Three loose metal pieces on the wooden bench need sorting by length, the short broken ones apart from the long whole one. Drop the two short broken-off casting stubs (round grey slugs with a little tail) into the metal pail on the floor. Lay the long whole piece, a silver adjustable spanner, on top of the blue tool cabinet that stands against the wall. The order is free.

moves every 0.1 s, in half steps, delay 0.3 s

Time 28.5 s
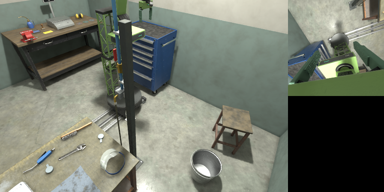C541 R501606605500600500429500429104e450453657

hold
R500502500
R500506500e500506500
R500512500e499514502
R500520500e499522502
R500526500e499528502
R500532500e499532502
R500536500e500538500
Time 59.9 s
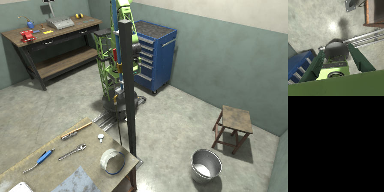C541 R480711562500600500431500428072e443555621

B507470442
B509466434
B512465430
B514465428
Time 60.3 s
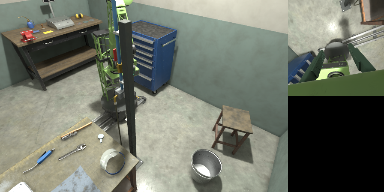C541 R463711549500600500423500436072e431555610

B515466429
B516469434
B516474442
B514480453
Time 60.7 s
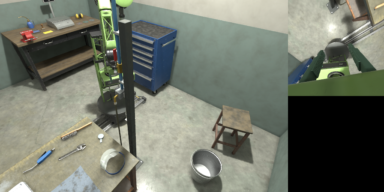C541 R429711528501600500411501455072e411555594

R500500500 B510486465
B506492479
hold
hold
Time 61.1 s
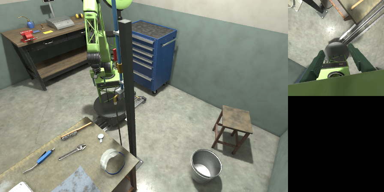C541 R402711515501600500405501470072e397555584

hold
hold
hold
R498514472
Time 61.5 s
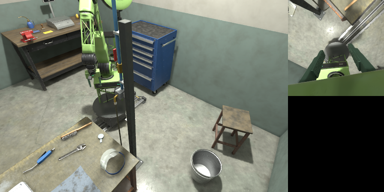C541 R398711514500600500404500472072e396555584

R496528440
R496542418
R496546413
R494552408
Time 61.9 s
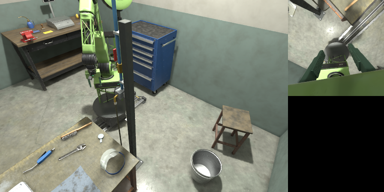C541 R398711512500600500404500472072e396556581

R494554408
R493554410
R493556410
R495558411
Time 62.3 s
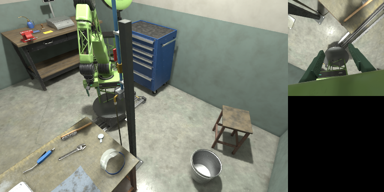C541 R397723491500600501404501472072e396564551

R499560411
R507560412
R514560416
R529564423
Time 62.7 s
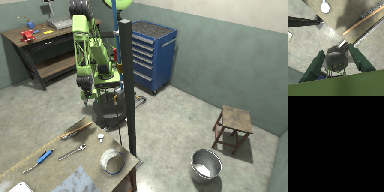C541 R396736471500600501404501472072e395575528

R542566432
R551566447
R547566463
R537560478
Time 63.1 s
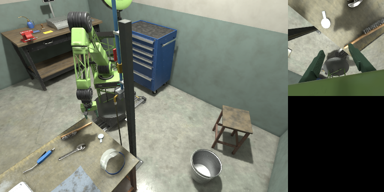C541 R400750453500600501404500472072e399588509

R521550488
R509530495
R504514500
hold
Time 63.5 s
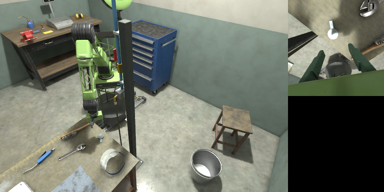C541 R409763446500600501404500472072e405598497

hold
hold
R503520484
R508544470499500502500
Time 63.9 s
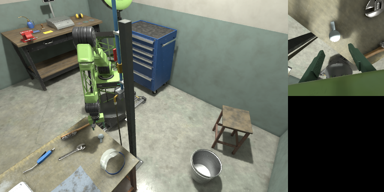C541 R410766445500600500404500472072e406599496

R508564470
R507568481
R503566488
R502554496
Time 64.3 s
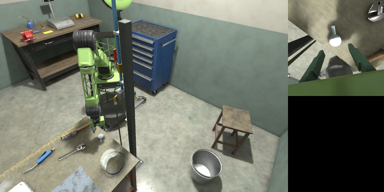C541 R411774441499600500404499472072e407606489

R500540500
R500530500
R500514500
hold
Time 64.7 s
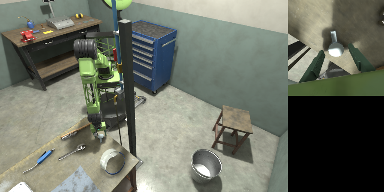C541 R412787439500600500404499472072e408616481

hold
R500500500500500500461
hold
hold
hold
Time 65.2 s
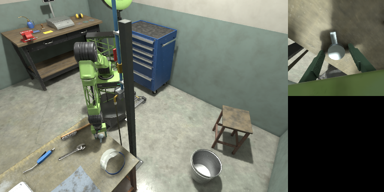C541 R412789439500600500404499472072e408617480

hold
hold
hold
hold
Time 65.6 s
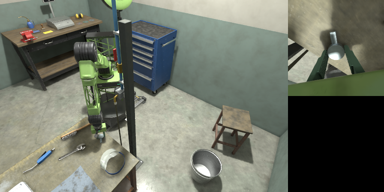C541 R412789439500600500404499472047e408617480

R500478500
R499454502501500498500
R496428507
R494416517
R490408531
R483410543
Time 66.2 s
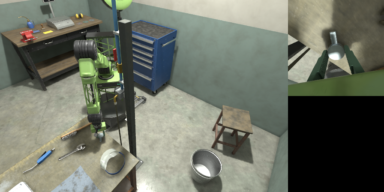C541 R412782440500600500404500472047e407610485

R479414557
R478418563
R477426569
R475432574
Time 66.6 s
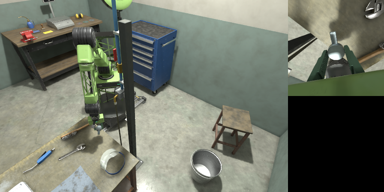C541 R409762447500600500404500472047e404594502

R472434575
R473434578
R477436580
R481436580
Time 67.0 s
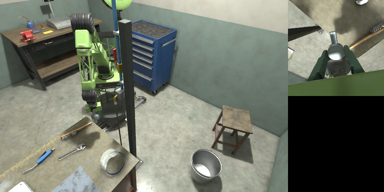C541 R404746463500600500404500472047e400580521

R486436580
R491438582
R495440587
R500444587
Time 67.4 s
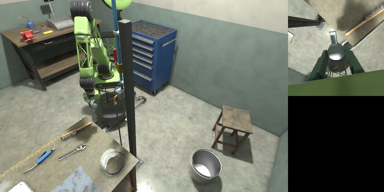C541 R399732480500600500404500472047e397568542

R501446585
R501450580
R500458573
R502468559
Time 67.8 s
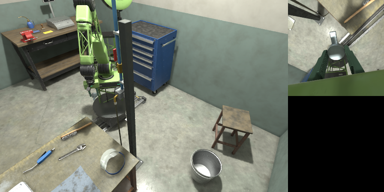C541 R398721497500600500404500472047e396561561

R502482532
hold
R498500499
hold
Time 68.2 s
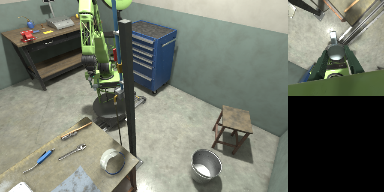C541 R398711514500600500404500472047e396555584

B499501501
B497503508
B493508520
B488514535
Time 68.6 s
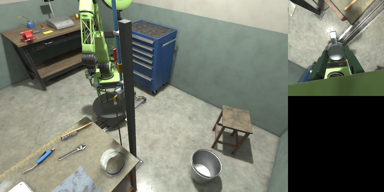C541 R398711514500600500404500472047e396555584

B484520548
B482526559
B480530566
B479532571
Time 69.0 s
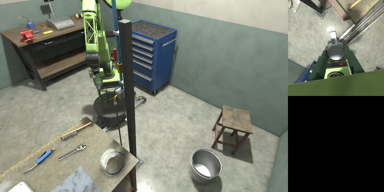C541 R410711519500600500406500465047e405555590

B481534572
B484534570
B487532565
B490528557
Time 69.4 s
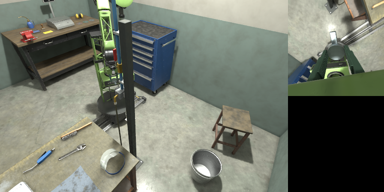C541 R443711537500600500416500446047e425555605

B493523546
B496517533
B498510519
hold
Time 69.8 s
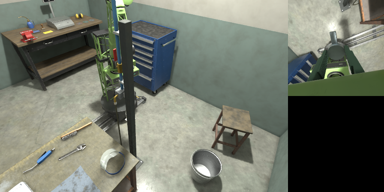C541 R473711557500600500427500431047e441555619

R500500500
hold
hold
hold
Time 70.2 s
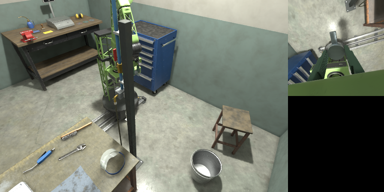C541 R480711563500600500431500428047e444555622

R520522487
R541544471
R556562458
R559566457
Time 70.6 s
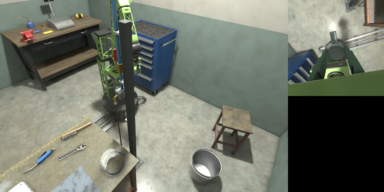C541 R481712562500600500431500428047e446556619

R565572454
R565572454
R565570454
R565572454
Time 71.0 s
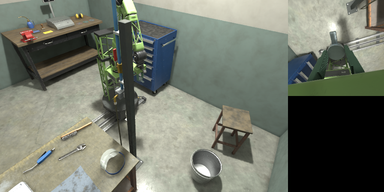C541 R494727552500600501431500428047e462563598

R565570454
R566572452
R565570454
R566570452
